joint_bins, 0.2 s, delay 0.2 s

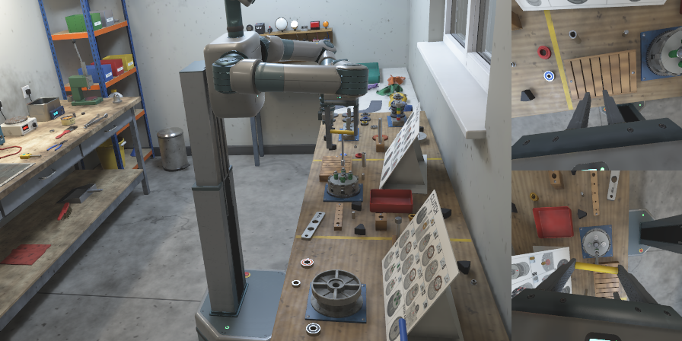R joints 88 13 -97 117 -96 84 -153, 449 31 265, 0 0 -100, -98 22 0, 99. L joints 74 53 -110 136 59 -76 89, 378 243 129, 0 0 -100, 1 -100 0, 29. Torso joints 915. Base. Camera 543 -1889 953, -22 89 -40, 98 20 -10

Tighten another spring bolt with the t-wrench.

126 128 126 128 125 127 128 176 128 128 128 128 128 128 128 59 128 128 128 128
